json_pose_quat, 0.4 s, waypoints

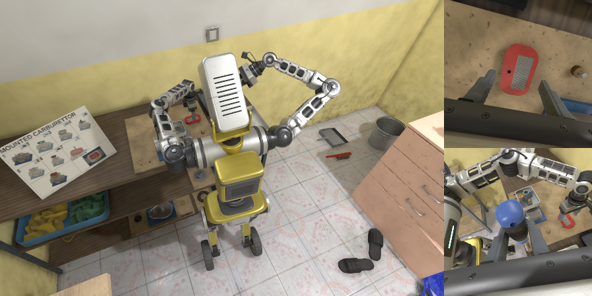R 324 -85 403, 5 83 -56, 100 -6 -1, 33. L 570 87 73, 0 0 -100, -99 -11 0, 74. Base. Camera -554 189 1057, 63 -16 -76, -27 -96 -1
{"right": {"position": [0.324, -0.085, 0.403], "rotation": [0.324, -0.646, -0.602, -0.339], "gripper": 0.033}, "left": {"position": [0.570, 0.087, 0.073], "rotation": [0.000, -0.746, 0.666, 0.001], "gripper": 0.074}, "base": [0.000, 0.000, 0.000]}

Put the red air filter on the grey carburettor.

{"right": {"gripper": 0.023}, "left": {"position": [0.570, 0.086, 0.037], "rotation": [0.000, -0.745, 0.667, 0.001]}}
